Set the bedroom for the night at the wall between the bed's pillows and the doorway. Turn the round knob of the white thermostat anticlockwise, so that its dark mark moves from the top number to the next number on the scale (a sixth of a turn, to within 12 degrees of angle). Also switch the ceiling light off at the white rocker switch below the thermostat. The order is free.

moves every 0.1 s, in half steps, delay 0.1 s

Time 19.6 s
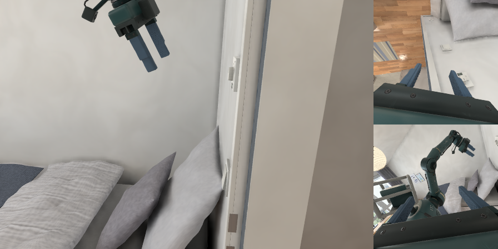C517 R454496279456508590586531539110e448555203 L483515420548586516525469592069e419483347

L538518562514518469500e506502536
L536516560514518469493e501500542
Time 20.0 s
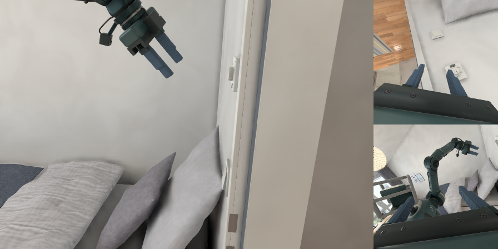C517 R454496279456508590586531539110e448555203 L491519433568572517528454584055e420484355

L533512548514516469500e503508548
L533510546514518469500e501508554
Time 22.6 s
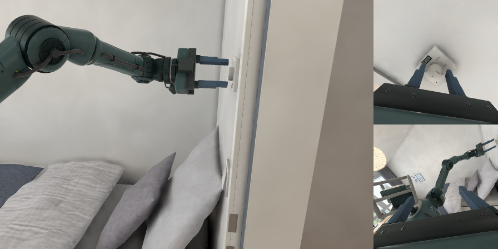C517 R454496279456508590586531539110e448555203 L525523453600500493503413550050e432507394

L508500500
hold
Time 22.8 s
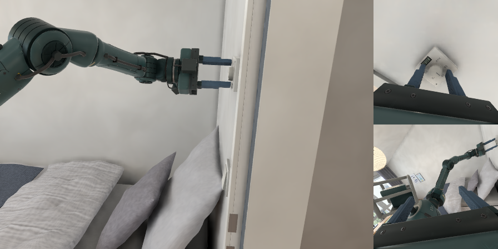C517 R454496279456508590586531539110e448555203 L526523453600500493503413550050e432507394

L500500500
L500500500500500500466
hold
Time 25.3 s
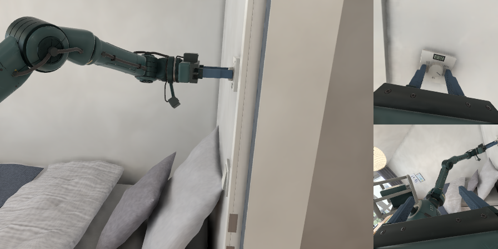C517 R454496279456508590586531539110e448555203 L526523453600500493507501600046e430507396

L468510502500500502500
L450528505501500512500
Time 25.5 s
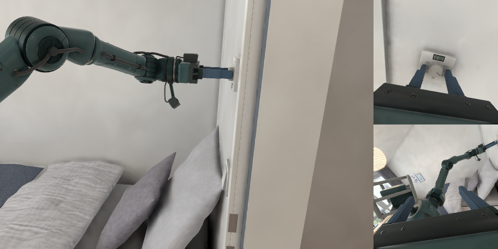C517 R454496279456508590586531539110e448555203 L526523453600500493507501600046e430506396

L440556506504500526500
L446582505504500538460
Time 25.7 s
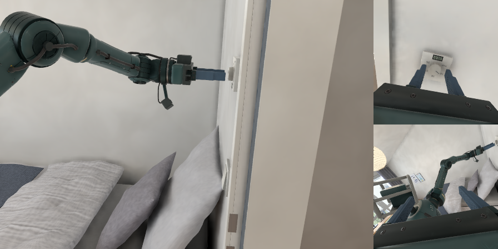C517 R454496279456508590586531539110e448555203 L519527453600506493507501600046e427503395

L462598504502502540460
L476606505502502540460
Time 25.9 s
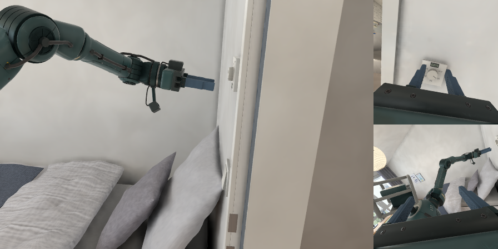C517 R454496279456508590586531539110e448555203 L514533454599516494506500600045e427502394

L484610505502500540464
L492608502503500542500
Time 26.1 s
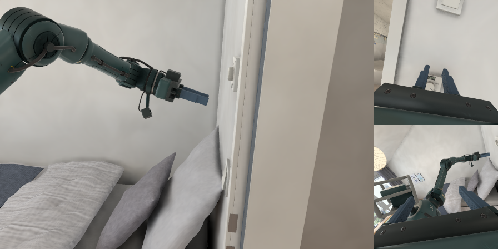C517 R454496279456508590586531539110e448555203 L512544454595530493507501600027e430504393

L498608502505500542500
L504608502504500540500
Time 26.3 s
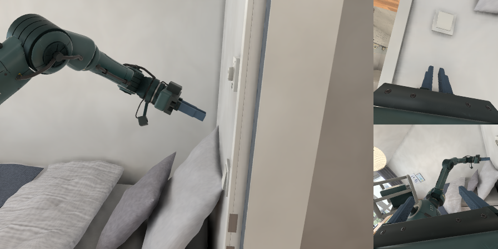C517 R454496279456508590586531539110e448555203 L511558455588547493507501600004e436510392

L508606502502500540500
L510596499502500536500
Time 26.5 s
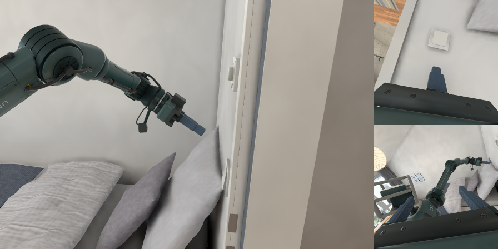C517 R454496279456508590586531539110e448555203 L511567455582556494507500600000e439512392

L510582499502500530500
L508558500501500522500
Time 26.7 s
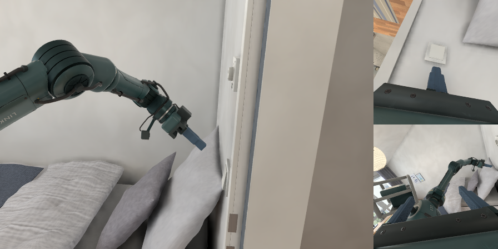C517 R454496279456508590586531539110e448555203 L512577455574567495507500600000e443518392

L504534500501500514500
L502516500502500508500
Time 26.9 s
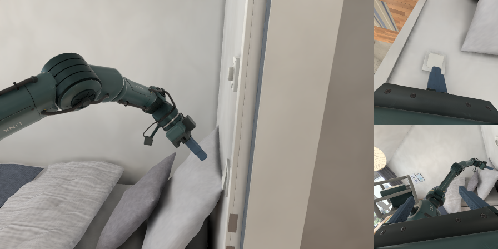C517 R454496279456508590586531539110e448555203 L513585455567574495507500600000e447524392

hold
L500500500500500500500
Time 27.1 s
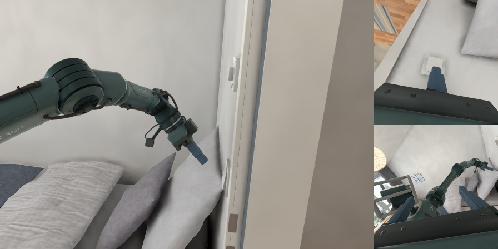C517 R454496279456508590586531539110e448555203 L513586455565575495507500600000e447525391

hold
hold
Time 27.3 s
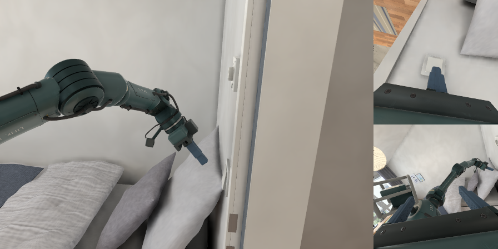C517 R454496279456508590586531539110e448555203 L513586455565576496507500600000e447525391

L508528500
L520556497
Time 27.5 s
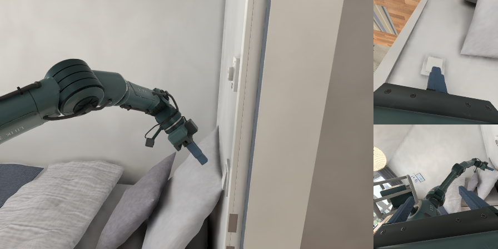C517 R454496279456508590586531539110e448555203 L513586455566575495507500600000e447526392

L532572498
L540566498
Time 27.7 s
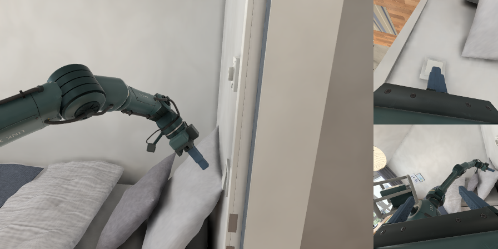C517 R454496279456508590586531539110e448555203 L515592454565576495507500600000e448529392

L544548497
L544526495
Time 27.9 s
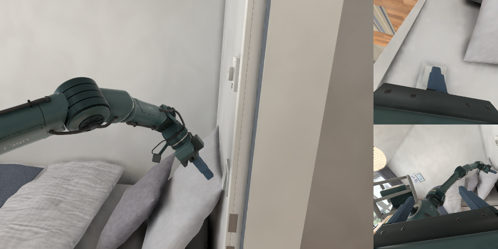C517 R454496279456508590586531539110e448555203 L519599454565576495507500600000e450535394

L536510498
L524504499
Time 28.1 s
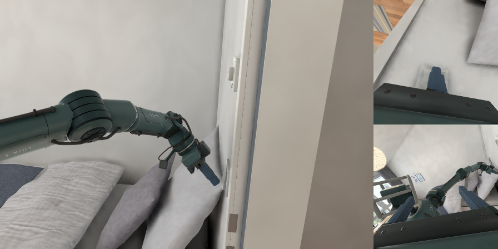C517 R454496279456508590586531539110e448555203 L524602454565576495507500600000e450540395

L514500497
hold
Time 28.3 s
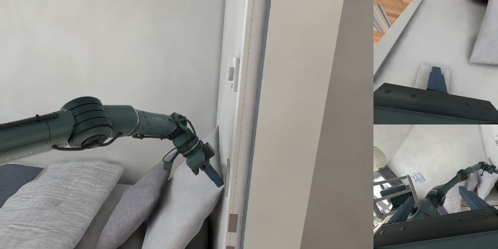C517 R454495279456508590586531539110e448555203 L526603454565576495507500600000e450543396

hold
hold
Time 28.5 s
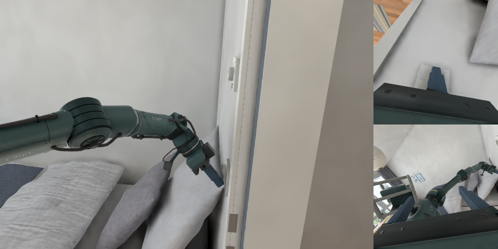C517 R453495279456508590587531539110e448555203 L526603454565576495507500600000e450543396

L488496501
L464492502500500498540
L434482506500500500540
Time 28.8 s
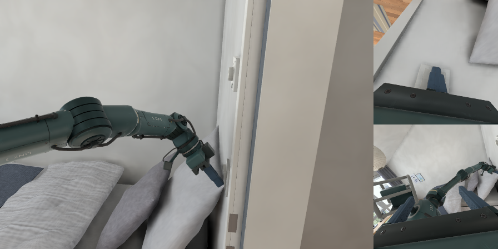C517 R454496279456508590586531539110e448555203 L524602454565576495507500600000e450539395

L420466505500500500540
L414452505500500500540
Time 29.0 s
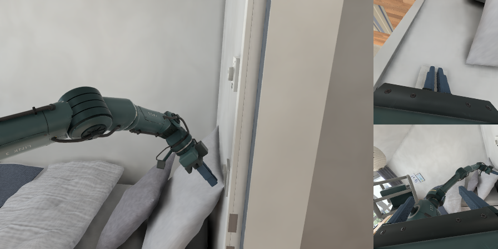C517 R454496279456508590586531540110e448555203 L517600455565575495507500600016e449532393

L418444505500500500540e483434483
L430444504500500502540e483446485
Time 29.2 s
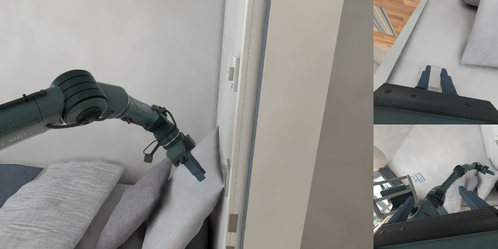C517 R454496279456508590586531540110e448555203 L510596455566575496507500600030e448528392

L444450503500500502540
L460460502500502500540
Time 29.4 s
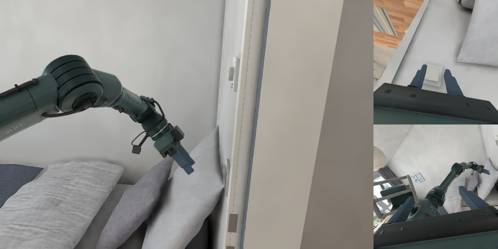C517 R454496279456508590586531540110e448555203 L501589455565575496507500600052e445520390

L472472504500500500540
L486486501500500502540
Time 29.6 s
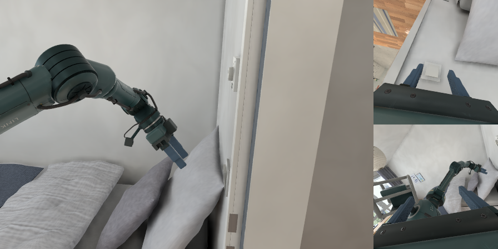C517 R454496279456508590586531540110e448555203 L498586456566575496507500600066e444518390

L496494500500500502535
hold
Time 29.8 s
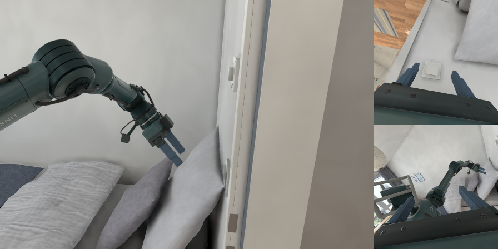C517 R454496279456508590586531540110e448555203 L496584456565576496507500600084e444517390

L500500500
hold
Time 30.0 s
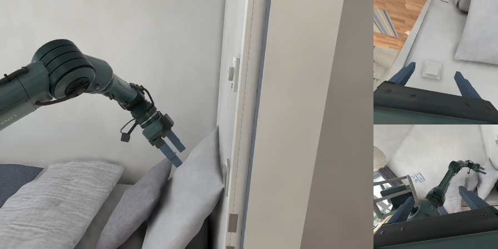C517 R454496279456508590586531540110e448555203 L496584456565576496507500600102e444517389

hold
hold
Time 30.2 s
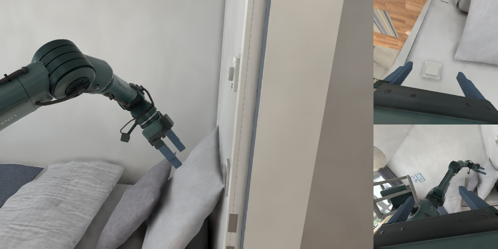C517 R454496279456508590586531539110e448555203 L496584456565576496507500600110e444517389

hold
hold
